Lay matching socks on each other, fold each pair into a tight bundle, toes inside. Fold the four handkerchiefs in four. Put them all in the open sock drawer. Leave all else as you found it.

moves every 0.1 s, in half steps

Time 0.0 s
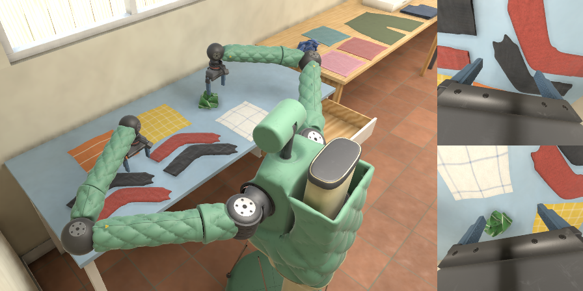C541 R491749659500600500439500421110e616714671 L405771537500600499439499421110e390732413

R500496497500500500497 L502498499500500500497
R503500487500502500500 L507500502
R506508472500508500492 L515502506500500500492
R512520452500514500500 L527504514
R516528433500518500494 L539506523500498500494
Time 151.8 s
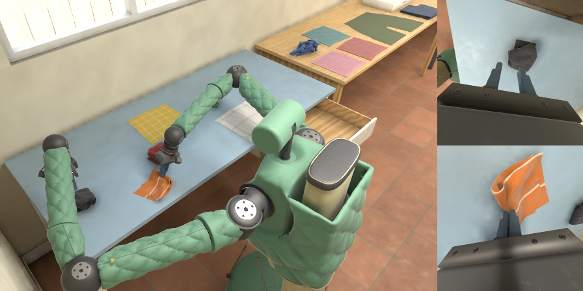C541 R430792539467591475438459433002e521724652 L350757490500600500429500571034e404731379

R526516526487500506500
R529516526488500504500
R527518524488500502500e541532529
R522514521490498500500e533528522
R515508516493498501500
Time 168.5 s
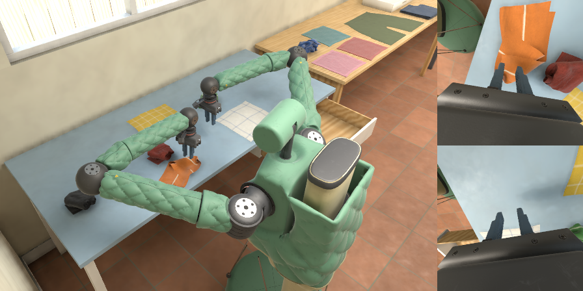C541 R485771612500600500423500564030e597708670 L459779557495599490413500550025e389717463

R481510435500494500500e441490496 L469484435520498489500
R479512432500492500497e434492494 L469490435515498490500
R476512429500492500500e431490494 L467494437509500492500
R475512428500490500500e424492492 L468500441
R475514428498490501500e423492487 L470502444
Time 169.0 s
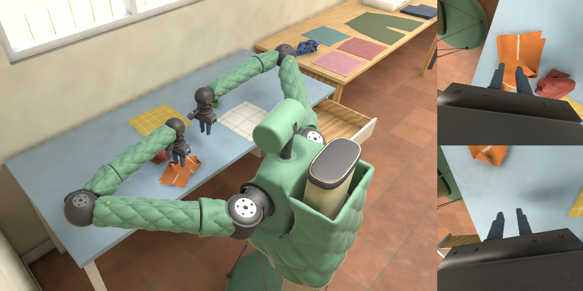C541 R479774595500600500418500558027e581704669 L450778541501600500413501549025e388723434

R475514428498490501500 L473506444
R476514429500492500500 L475506450
R476514429500492500500 L476510455
R476514429500492500500 L479512455
R478512438498492501500e430498480 L483514463
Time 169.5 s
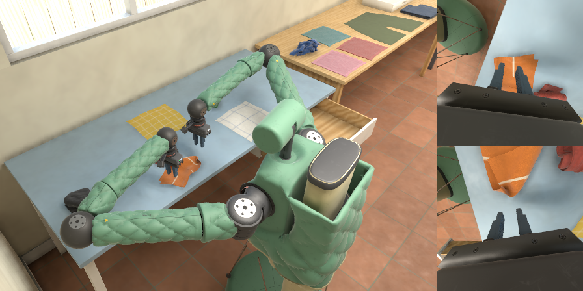C541 R472779577501600500414500551027e562702664 L444781529501600500413501549025e390728417

R483510450 L487512472
R492504471 L493508482
R498502488500498500500
hold
hold
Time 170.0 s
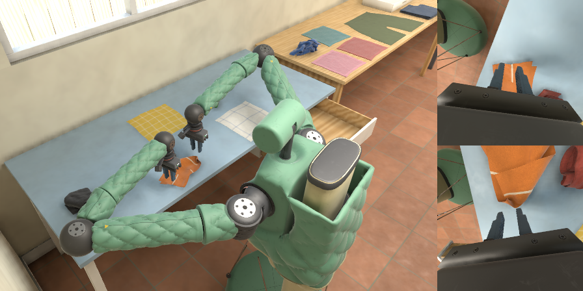C541 R469780571500600500413500549027e554701661 L442783526501600500413501549025e391730411

R503496500
hold
hold
R504496502 L504496502
hold
hold
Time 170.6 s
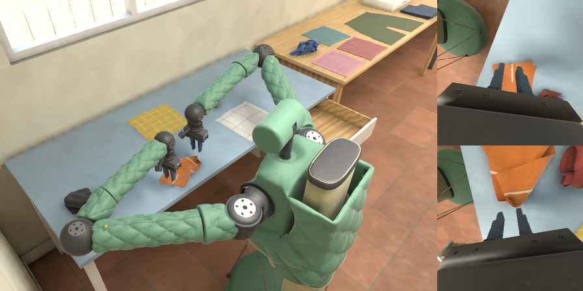C541 R470780571500600500413500549027e554701661 L442782526501600500413501549025e390730411

hold
hold
R502498496500494500500 L492494493501498502500
R501498494500486500500 L483490488
R500498490500476500500 L471488480500496500500
R498498488500468500500 L461486475500494500500e513504459
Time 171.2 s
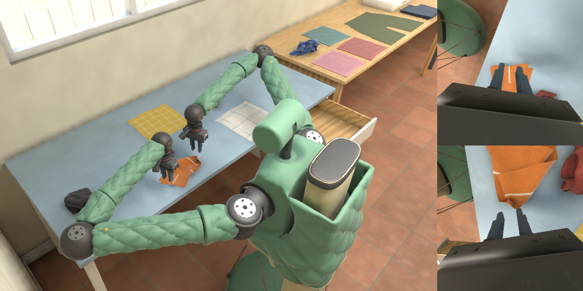C541 R469780570500600500409500541027e553701661 L438781523501600500412501548025e392730407

R496500485500464500500 L460484473500492500500e515502457
R495500484500464500500 L461484475500492500500e514502463
R495500481498464501500 L464486478498494501500
R495500481498464501500 L465488482498494501500
R495502481500464500500e474510493 L470490485500494500500
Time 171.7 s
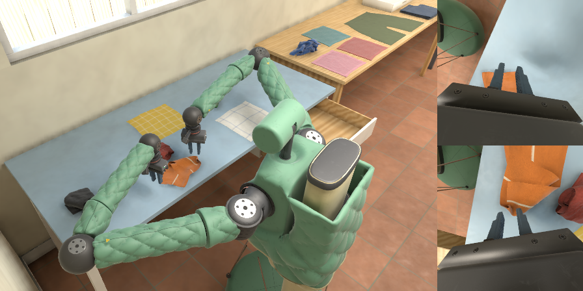C541 R467780566500600500401500510027e548704660 L428778517501600500410501543025e395730396

R492502478501464502500e468510489 L472492487500492500500
R490502475501464502500e466512489 L476494489501492502500
R490504475500464500500e466514489 L479494494498494501500
R488508469500464500500 L480496498498494501500
R484512461500464500500 L480496501500492500500
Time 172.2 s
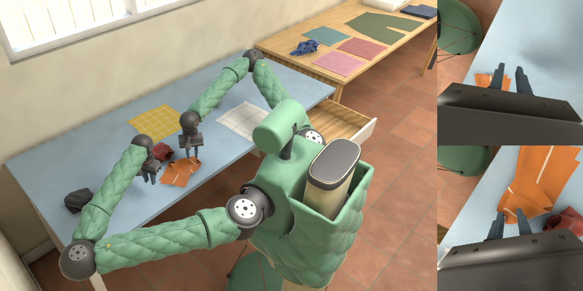C541 R464782559500600501403500478027e540705657 L421778515501600500407501537025e397731392

R480516457500466500500 L482498499500492500500
R479518455498466501500 L483498498500494500500
R479522458498466501500 L484498500501494502500
R481522461500464500500e448522477 L486496501501492502500
R485522466500464500500e454522478 L491496502500492500500
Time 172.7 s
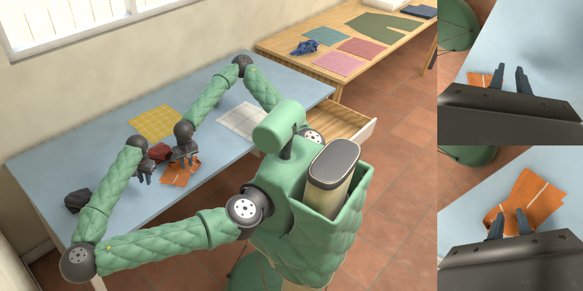C541 R458788548500600500414500448027e526710652 L416778515501600500405501531025e397732391

R490522475500466500500e466524486 L494496502500494500500
R496530488500474500500e475528492 L498498501498496501500
R499536496500484500500 L501496502498496501500
R502536499 L504496502500498500500
R503528500498498501500 L503496500
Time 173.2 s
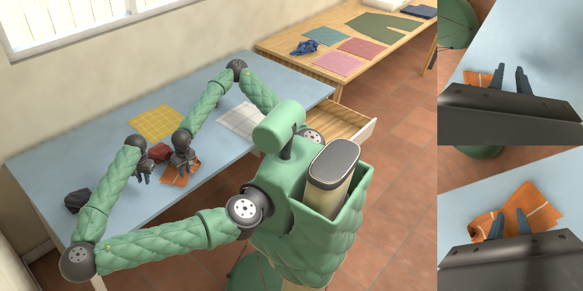C541 R456796545501600500426501433027e521715650 L415778515501600500404501527025e397732391

R503512500
R503504500
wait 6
R503498500
hold
hold
hold
R503500500
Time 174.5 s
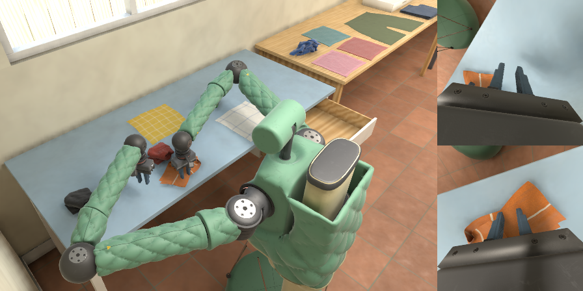C541 R456798545500600500426500433027e521716650 L415778515501600500404501527025e397732391

R503502500
R503502500
R503502500
R503502500500500500497
R503502500
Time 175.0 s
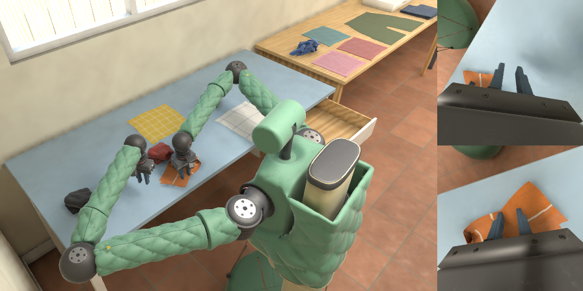C541 R457799545500600500426500433027e520717650 L415778515501600500404501527025e397732391

hold
R503502500500500500496
hold
R504502502500500500494
R505502503
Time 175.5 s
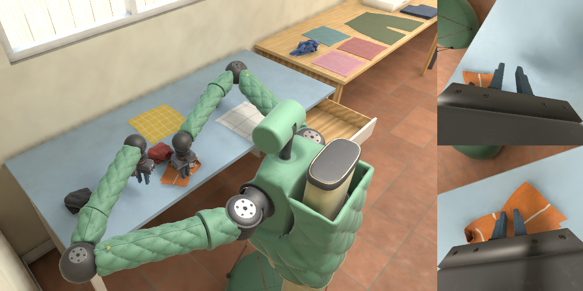C541 R457799545500600500426500433015e520717650 L415778515501600500404501527025e397732391

R507502505500500500496
R508500507
R507500505500500500494
R508502504500500500494
R508502504
